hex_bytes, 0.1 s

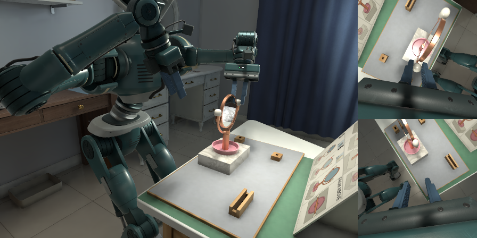R -4 151 640, 36 91 23, 54 0 -84, 36. L 202 221 811, -14 92 -37, -93 1 37, 20. Base. Camera 429, 0 34 94, 100 -1 0

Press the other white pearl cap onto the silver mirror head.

800800800800800800AB7800800800800800800B3E800800800
